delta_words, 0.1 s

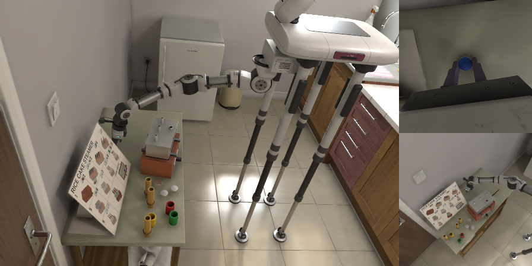R -317 1093 1194, -25 97 -5, -22 0 98, 30. Base. Camera 1113, 8 62 78, 99 -12 0

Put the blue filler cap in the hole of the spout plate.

R right 11 up 29 away 1 tipaway 0 close 10 B500500500
